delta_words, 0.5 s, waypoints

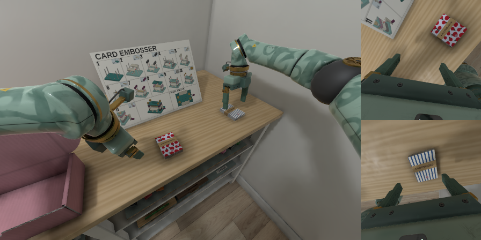R 237 335 485, 9 98 -19, 85 2 53, 103. L -155 306 243, 0 91 41, 76 27 -59, 102. Base. Head -16 42. Camera 407, 0 67 74, 100 0 0

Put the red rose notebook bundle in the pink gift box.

R right 4 down 13 away 19 tipaway 1 ccw 2 L right 70 down 24 away 38 tipnear 3 ccw 40 tipright 14 open 1 B500500500 E500500
